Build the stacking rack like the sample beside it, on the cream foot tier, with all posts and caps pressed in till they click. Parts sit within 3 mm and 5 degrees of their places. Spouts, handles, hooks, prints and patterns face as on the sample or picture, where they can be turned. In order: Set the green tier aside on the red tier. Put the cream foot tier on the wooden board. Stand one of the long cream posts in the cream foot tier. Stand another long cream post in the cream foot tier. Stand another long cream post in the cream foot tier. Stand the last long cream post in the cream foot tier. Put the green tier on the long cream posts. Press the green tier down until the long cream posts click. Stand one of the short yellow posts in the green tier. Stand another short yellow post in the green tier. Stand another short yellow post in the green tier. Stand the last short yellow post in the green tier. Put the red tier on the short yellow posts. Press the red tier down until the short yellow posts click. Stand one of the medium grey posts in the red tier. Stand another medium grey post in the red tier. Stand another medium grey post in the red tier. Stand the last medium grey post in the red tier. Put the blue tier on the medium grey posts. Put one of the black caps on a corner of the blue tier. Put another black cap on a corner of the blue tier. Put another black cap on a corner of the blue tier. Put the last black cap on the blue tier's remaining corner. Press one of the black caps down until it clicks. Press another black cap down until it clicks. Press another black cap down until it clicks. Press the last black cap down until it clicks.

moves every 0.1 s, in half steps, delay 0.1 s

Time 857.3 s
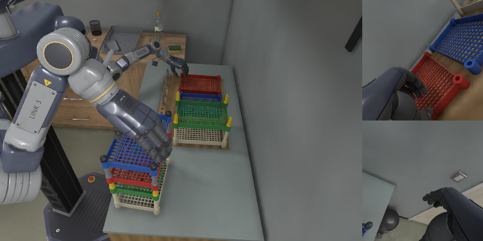C546 R483609331500600500595500470096t515488623i521606624m504606625r487607622l472604602e418618311 L510723558529595508408526530026t515474624i521433625m504433625r488432622l472430609e417687512

L498534498500502500500
L498542498
L498536500
L498526498
L498512498
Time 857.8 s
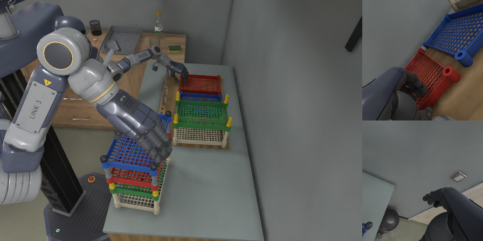C546 R484609331500600500595500470096t515488623i521606624m504606625r487607622l472604602e418618311 L510732558529595507408525531026t515474624i521433625m504433625r488432622l472430609e418687512

hold
L496500498
Lt500500501
hold
Lt500501501
Lt500495500i500504500m500505500r500505500l500505500
hold
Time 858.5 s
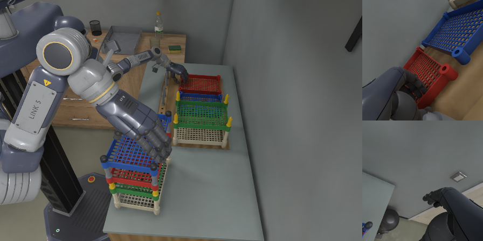C546 R483609331500600500595500470096t515488623i521606624m504606625r487607622l472604602e418618311 L510734558529595507408525531024t515472625i521433625m504433625r488432622l472430609e418687511

Lt500495500i500504500m500505500r500506500l500505500
L500498500500502498500t500496500i500504500m500505500r500505500l500505500
Lt500496500i500504500m500505500r500505500l500505500
L498498498t500496500i500504500m500505500r500506500l501505500
Lt500495500i500504500m500505500r500506500l501505500
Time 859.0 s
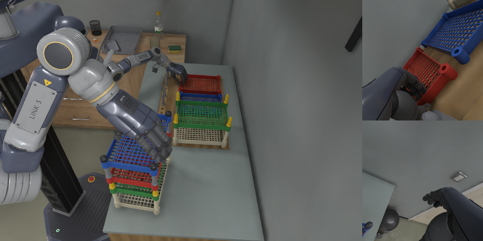C546 R484609331500600500595500470096t515488623i521606624m504606625r487607622l472604602e418618311 L510734558530595507409526532011t515466624i521439625m504441625r488440622l472438609e419687511

Lt500495500i500504500m500505500r500506500l500505500
Lt500495500i500505500m500505500r500505500l500505500
Lt500499500i500505500m500504500l500504500
Lt501489496i499505498m500502499r500503500l500504500
Lt504468483i499515492m500507495
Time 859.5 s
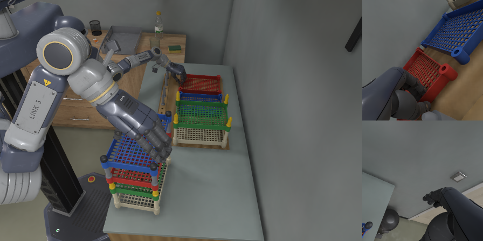C546 R483609331500600500595500470096t515488623i521606624m504606625r487607622l472604602e418618311 L510734558530595507409526532001t515462625i521445626m504448626r488449622l472446609e418687511

Lt508453468i498525486m501512492
Lt508452464i498528483m501514491r501506497
Lt507455466i497530483m500516491r501508496
Lt506456467
hold
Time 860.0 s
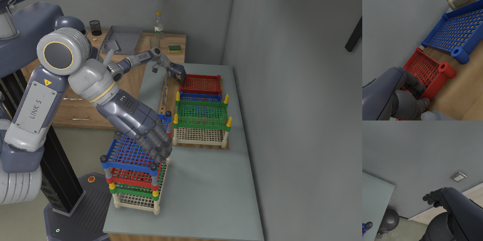C546 R483609331500600500595500470096t515488623i521606624m504606625r487607622l472604602e418618311 L510734558530595507409526532000t516456623i521444625m504447625r487450622l472448609e418687511

Lr501505497
hold
L498490500
L498478500t506456468r502506497
L498466500
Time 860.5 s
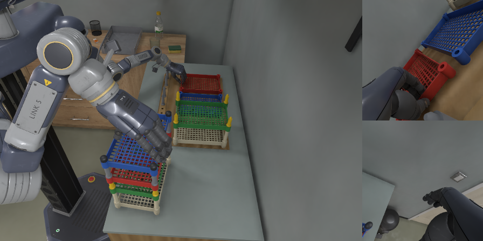C546 R484609331500600500595500470096t515488623i521606624m504606625r487607622l472604602e418618311 L510734558530595507409526532000t516456623i521444625m504448625r487451622l472448609e418687511

L496456498500504496500r502508496
L496440498497508492500
L496424500497510488500e496486521
L496428500497510490500t505457468i498532482r500507496
L496448498497508492500
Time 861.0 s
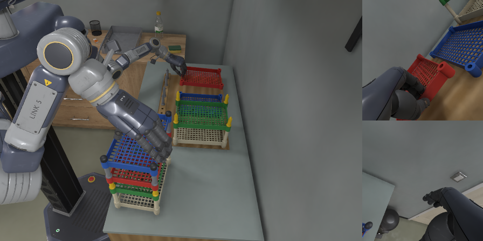C546 R484609331500600500595500470096t515488623i521606624m504606625r487607622l472604602e418618311 L510718558535594504412531537000t517456623i521443625m504448625r489451621l472448609e417685514

L498470498
L498488500t505457469i498532481r501505497
hold
hold
L496496498500502498500
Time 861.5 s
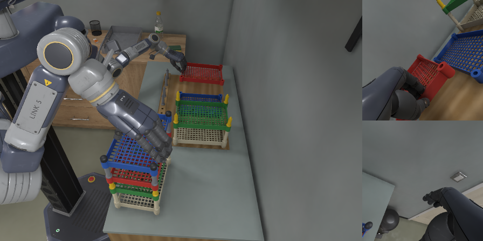C546 R484609331500600500595500470096t515488623i521606624m504606625r487607622l472604602e418618311 L510713558537593502414534539000t516456622i521443625m504448625r487451621l472448609e417684516

hold
hold
L498484496t504458470r502507497
L497466492
L492440481
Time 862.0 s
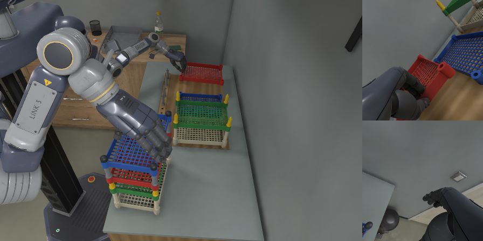C546 R484609331500600500595500470096t515488623i521606624m504606625r487607622l472604602e418618311 L510711558537593501415534539000t516456622i521443625m504448625r487451621l472448609e417684516

L484420463r501505497
L478418440
L474428420500498498500
L470442409t503458470m501516490r502507496e475530470
L468450403498500496500
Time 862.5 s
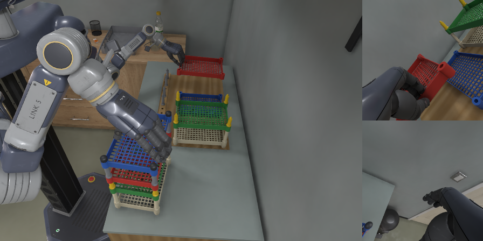C546 R483609331500600500595500470096t515488623i521606624m504606625r487607622l472604602e418618311 L506693545538593502414534539000t516456622i521443625m504448625r487451621l472448609e413688513

L468456401
L471458398
L477460396
L483460395500500498500
L487462395e500510480
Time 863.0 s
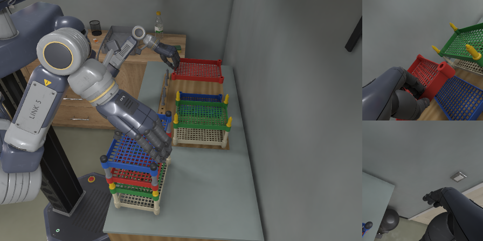C546 R483609331500600500595500470096t515488623i521606624m504606625r487607622l472604602e418618311 L498680515539592502414535538000t517456623i521443625m506448625r489451621l472448609e409695502

L493462394
L499462396
L503462395500500496500t502458471i498533480r500506497
L507464395
L509466394498500496500
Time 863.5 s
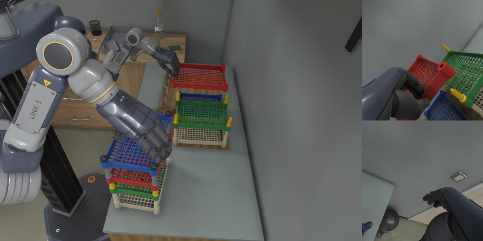C546 R483609331500600500595500470096t515488623i521606624m504606625r487607622l472604602e418618311 L499671486540592502415536538000t516456623i521443625m506448625r488451621l472448609e413696499

L509476394r501507496e549486503
L509492396e544490493
L507520413e513508470
L505544435e479524456
L502546464
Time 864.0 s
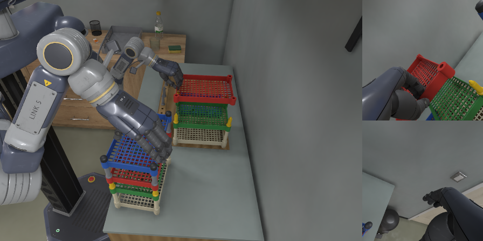C546 R484609331500600500595500470096t515488623i521606624m504606625r487607622l472604602e418618311 L502670459541591502415537537000t516456623i521443625m506448625r487452621l472448609e423694497

L499534488
L498518500
Lt502459472i498533480r502506497
L498498502500500498500
hold
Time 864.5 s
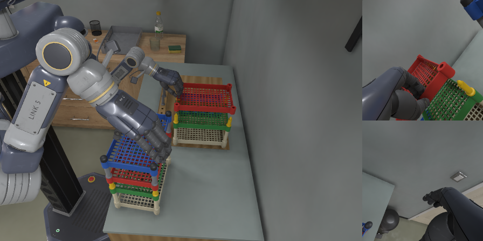C546 R483609331500600500595500470096t515488623i521606624m504606625r487607622l472604602e418618311 L503677456541591501415537537000t516456623i521443625m506448625r488451621l472448609e417699490

L496500500
L496506502
L498514502
L498522502500502500500
L496526502
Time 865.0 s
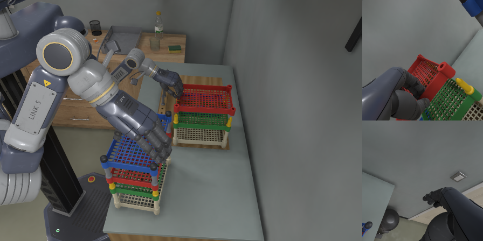C546 R483609331500600500595500470096t515488623i521606624m504606625r487607622l472604602e418618311 L503679456541591501415537537000t516456623i521443625m506448625r488451621l472448609e414700488

L496524502
L498518502
L498514500
L498512500
L498506500
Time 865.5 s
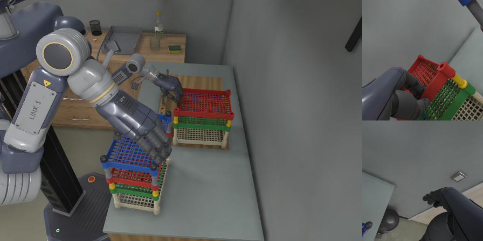C546 R483609331500600500595500470096t515488623i521606624m504606625r487607622l472604602e418618311 L503685456541591501415537538000t516456623i521443625m506448625r488451621l472448609e408702483

hold
hold
hold
hold
L496500502
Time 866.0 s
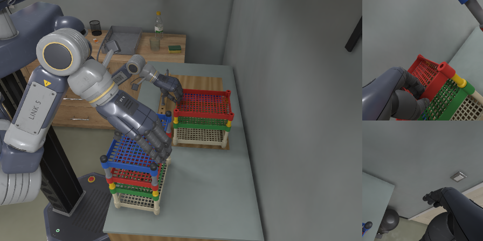C546 R483609331500600500595500470096t515488623i521606624m504606625r487607622l472604602e418618311 L503686456541591501415537538000t516456623i521443625m506448625r488451621l472448609e407703482

hold
L498498502
hold
hold
hold
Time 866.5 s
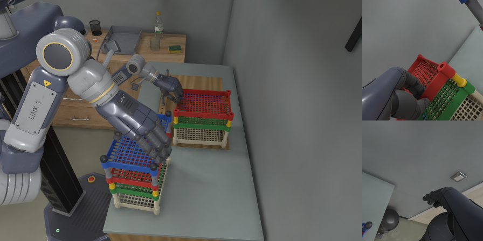C546 R483609331500600500595500470096t515488623i521606624m504606625r487607622l472604602e418618311 L503686457541591501415537538000t516456623i521443625m506448625r488451621l472448609e407703482

L498500500500500500500t500467481i498526486m499513492r501505497
Lt499488495i499510496m500505497r500502499
Lt500501500i500499500m499499500r500499500l500499500
Lt499502500i500498500m498498500r500497500l500497500
Lt499503500i500497500m500497500r500496500l500496500
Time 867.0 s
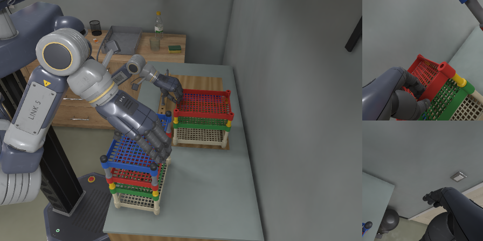C546 R483609331500600500595500470096t515488623i521606624m504606625r487607622l472604602e418618311 L503686457540591501415537538000t517458623i521441626m506446625r488450621l472448609e407703482

Lt499503500i500497500m500496500r500496500l500495500
Lt499509501i500494500m500492500r500490500l500492500
Lt499509501i500496500m498493500r500489500l500491500
Li500499500l500492500
hold
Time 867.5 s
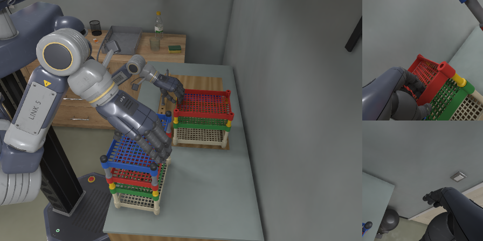C546 R483609331500600500595500470096t515488623i521606624m504606625r487607622l472604602e418618311 L503686457540591501415537538016t516468624i521436626m505437625r488438621l472437609e407703482

Lm499500500
hold
L496496500
L496494500
L498490502
L498484502
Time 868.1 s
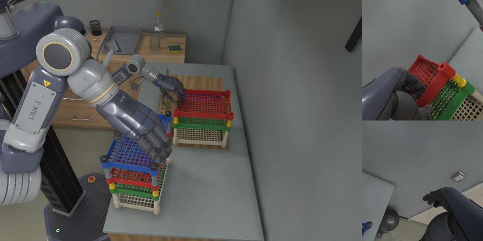C546 R483609331500600500595500470096t515488623i521606624m504606625r487607622l472604602e418618311 L502686457540591501415537538018t516469624i521437626m504437625r488436621l472434609e407703482

L498476500
L498464500
L498456500
L498462500e542480538
L498474500
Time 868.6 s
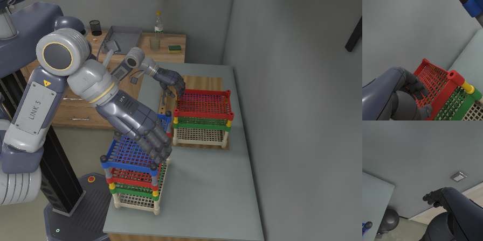C546 R483609331500600500595500470096t515488623i521606624m504606625r487607622l472604602e418618311 L502677457541591501415537538018t516469624i521437626m504437625r488436621l472434609e415700489

L496486502
hold
hold
hold
L499500494500500504500t499496500i500506500m500505500r500504500l500505500
L500498484499500510500
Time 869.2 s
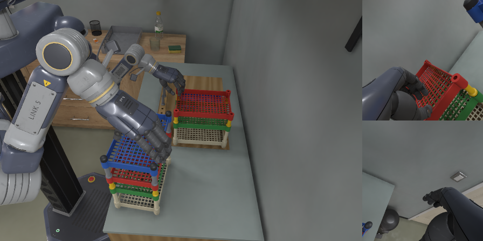C546 R483609331500600500595500470096t515488623i521606624m504606625r487607622l472604602e418618311 L502675457541591501415537538018t516469624i521437626m504437625r488436621l472434609e419698492

L501496472500500518500t500496500i500507499m500505500r500504500l501505500
L502496460500502524500t500496500i500507499m500505500r500504500l501506500
L501494450499502528500t500496500i500506500m500505500r500504500l500505500
L500492446499500532500t500496500m500505500r500504500l500505500
L501492452501500532500t500496500i500503500m500505500r500504500l500504500
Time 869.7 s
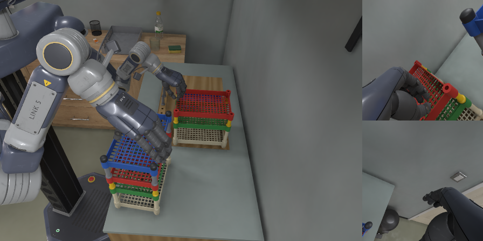C546 R483609331500600500595500470096t515488623i521606624m504606625r487607622l472604602e418618311 L503674448523597500410521539003t515463624i521447625m504445625r488442621l473443609e435689496

L500496460501502528500t500496500r500504500
L499500470498502520500t500496500r500504500l500502500
L498504478499500510500t500496499i499503499m500501499
L497514488500500504500t501491497i499506498m500502499
L497524494t501492497
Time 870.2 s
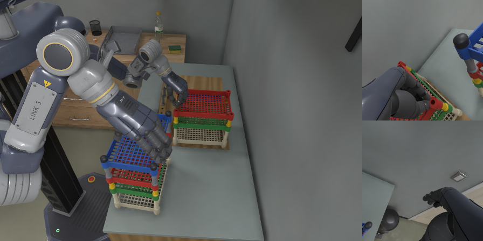C546 R483609331500600500595500470096t515488623i521606624m504606625r487607622l472604602e418618311 L502674437500600500408500539000t515459625i521448626m504450625r488448621l472447609e450680491

L498528498t501497499i500503499m500501500e482514504
L498528500
L498526502
L498530502t501494498i499504498m500501499
L498540502t501489496i499507497m500502498
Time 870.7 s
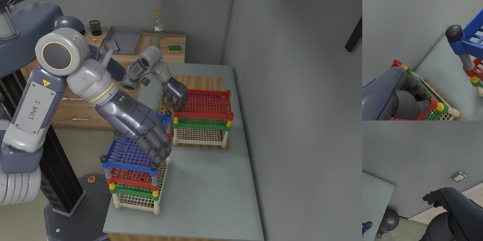C546 R483609331500600500595500470096t515488623i521606624m504606625r487607622l472604602e418618311 L502680436501600500408501539000t515459624i521449626m504450625r488449621l472447609e446684492

L500546502t502486495i499509497m500503499
L500546502t502487495
Lm501503499
hold
L502546502
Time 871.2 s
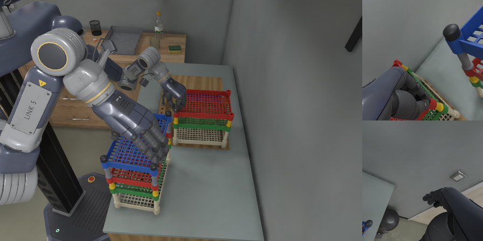C546 R482609330500600500595500470096t515488623i521606624m504606625r487607622l472604602e418618311 L502680436503600499408503539000t514457623i521449626m504451625r488449621l472447609e445685491

L502544502
L502532502
L502516504
L504486502
L512458501
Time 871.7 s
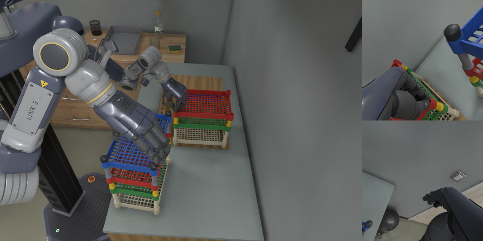C546 R483610330500600500595500470096t515488623i521606624m504606625r487607622l472604602e418618311 L502680436501600500408501539000t515458623i521450626m505451625r488449621l472447609e446684491

L538448498
L566456497e548448497
L590474495e544448493
L604488493
L608496493
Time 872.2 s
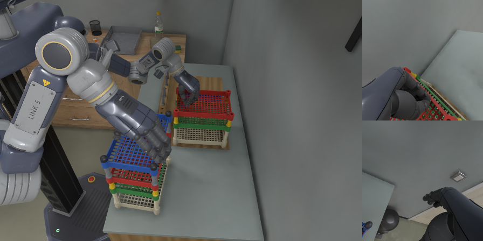C546 R483609331500600500595500470096t515488623i521606624m504606625r487607622l472604602e418618311 L517671436499600501408499539000t514457623i521450626m505451625r488449621l472447609e457672490

L608496493
L608496493t501495499i500503499m499500500
L606496493t501498499i500502499
L600506494t501498499i500501499
L588518495t501498499
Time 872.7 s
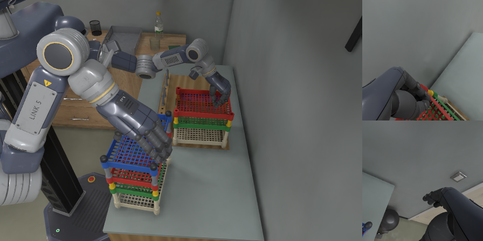C546 R483609331500600500595500470096t515488623i521606624m504606625r487607622l472604602e418618311 L547670434499600500408499539000t514458624i521450626m504451625r488449621l472447609e468658482

L558528498
L526534499
L506536501
L498534502
L498530502
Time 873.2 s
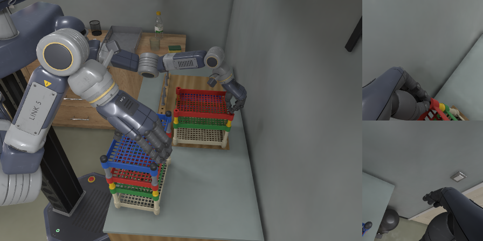C546 R483609331500600500595500470096t515488623i521606624m504606625r487607622l472604602e418618311 L561678433499600500408499539000t514460624i521451625m504451625r488449621l472447609e471653475

L498530500t501497499e496510502
L496536500t501494498i500502499m501501500r500504500l500504500
L496544502t502490497i500502499
L496546502t502489497i500503499
Lt502488496i500503498m500501500
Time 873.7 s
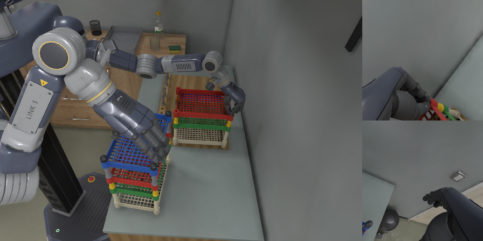C546 R482609331500600500595500470096t515488623i521606624m504606625r487607622l472604602e418618311 L562680433503600500408503539000t514462624i521453624m504452624r488452621l472450610e470655476

Lt502486496i499504498
Lt502485495i499506498
L495544507t503483495m500502500
L495532507
L497518506
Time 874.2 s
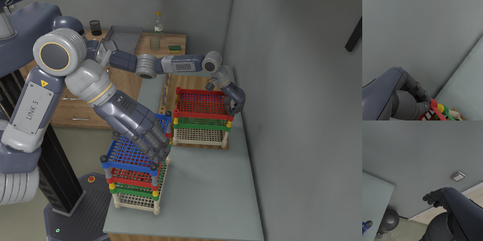C546 R483609330500600500595500470096t515488623i521606624m504606625r487607622l472604602e418618311 L562680433503600499408503539000t513461624i521453624m504452624r488453621l472451609e470655475

L496492504
L495468509t503484494m500502499
L497456530498498500500t503487495
L498460559498496500500t502495499i499501500m500499500r500496500l500496500
L499476583500494500500t502491497i499503498m500501499
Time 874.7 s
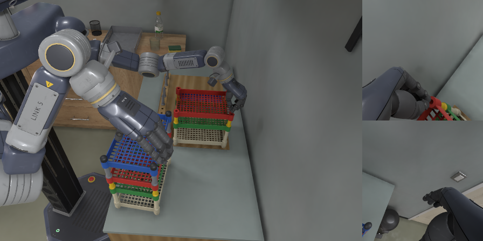C546 R484610330500600500595501470096t515488623i521606624m504606625r487607622l472604602e418618311 L562675436500600500408500539000t514458624i522451625m504451625r488453621l472451609e471652477

L502488596500494500500t502490497i499504498
L505494604500494500500t502491497m500501499
L507498602500494500500t502493498i500502499e492490543
L503504588500494500500t502494498i500501499
L501512572t502498499i500498500m500500501
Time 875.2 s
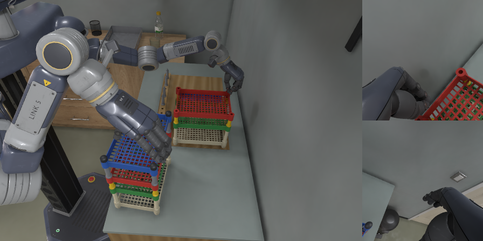C546 R483609331500600500595500470096t515488623i521606624m504606625r487607622l472604602e418618311 L563672459500600500406500534000t513459624i521452625m504450625r488449621l472447609e469651488

L499522544500498500500
L498528516
L498528502m500500499
L498528498i501498500
L498528498
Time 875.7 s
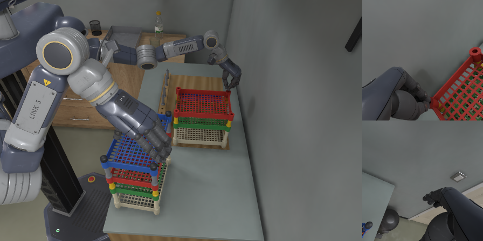C546 R483609331500600500595500470096t515488623i521606624m504606625r487607622l472604602e418618311 L563678473500600500405500531000t513460624i521452625m504450625r488449621l472447609e467653492

L496528498t502495498
L494536501t502489496i500504498m500503500r500504500l500504500
L496542500t503484494i499507497m501504499
L496544500m501504500
Lt503483495
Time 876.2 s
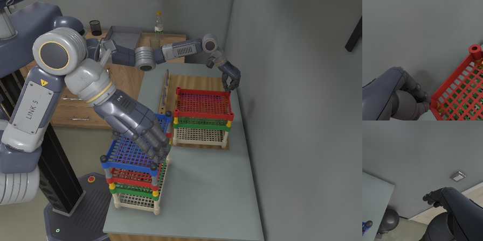C546 R482609331500600500595500470096t515488623i521606624m504606625r487607622l472604602e418618311 L564680472503600500405503531000t513461624i521455624m504452623r488452621l472450610e466655492

Lt504483495i499505498
hold
L494542501
L494530501
L494514501
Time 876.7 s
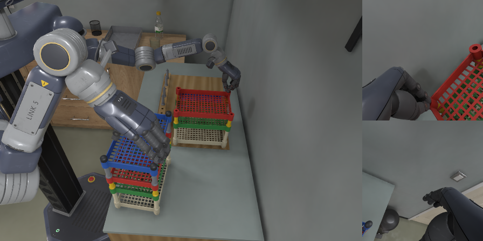C546 R483609330500600500595500470096t515488623i521606624m504606625r487607622l472604602e418618311 L564680472502600500405502531000t513461625i521455624m504452624r488453621l472451609e467655491

L492486501
L484458500
L454444503t502496499i499497501m500499500r500496500l500497500
L422452504t502497500l500496500e472528539
L400474506t502497499e458546543
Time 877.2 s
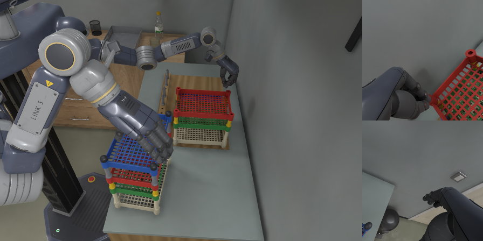C546 R484610331500600500595500470096t515488623i521606624m504606625r487607622l472604602e418618311 L558673473500600500405500531000t513459625i521451625m504451626r488451621l472450609e466655494

L392490507500500500500t503491498i500503499m500501499e452554537
L390498507
L392498505t503491497i500504498m500502499
L390496505t502495498i500502499m500501499
L390498507t502498499i500501499
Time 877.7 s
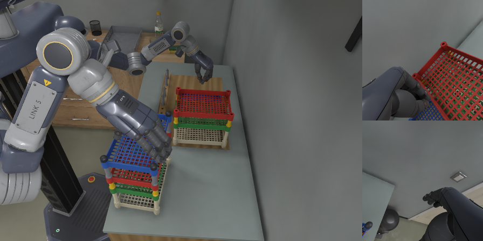C546 R484609331500600500595500470096t515488623i521606624m504606625r487607622l472604602e418618311 L529670474501600500405501531000t513457624i521450625m504449625r488449621l472447609e452669504

L392504507e451540515
L402514506t502496498
L432528503
L464536500
L486536499t501496499
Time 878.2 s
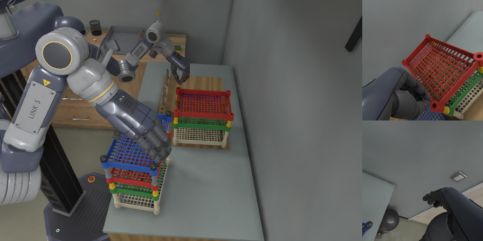C546 R483609331500600500595500470096t515488623i521606624m504606625r487607622l472604602e418618311 L505674476501600500405501531000t514458624i522449625m504449625r488449621l472447609e438682506

L496532500
L498530500
L498530500
L498532500t502494498i499503499m500502499
L498540500t502489496i499506498m500504499
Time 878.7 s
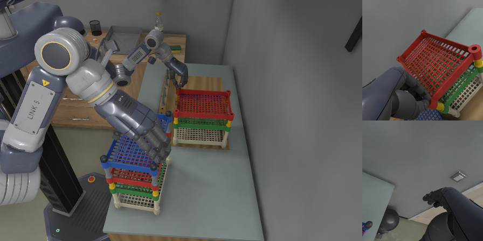C546 R483609331500600500595500470096t515488623i521606624m504606625r487607622l472604602e418618311 L504680475502600500405502531000t513457624i522449625m504449625r488449621l472447609e432687503

L500542500i499510497m500506499r500504500l500503500
L500540502t503493498i499508497m500505499l501504500
L500530502
L500514502i499506498
L498488502t503492498
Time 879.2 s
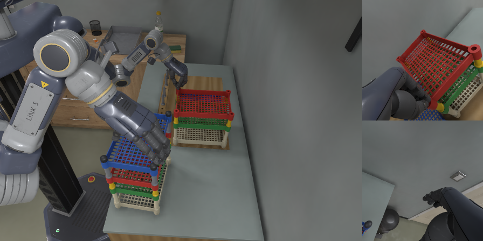C546 R483610330500600500595500470096t515488623i521606624m504606625r487607622l472604602e418618311 L504680475502600500405502531000t513457623i521452625m504451625r488453621l473451609e432687503

L496460502t503496500i500501500m500499500r500497500l500496500
L496448502t503496499i500499500e528466519
L494460499t502498499
L494480499t502496499i499501499
Lt503494498i499501499m501501499
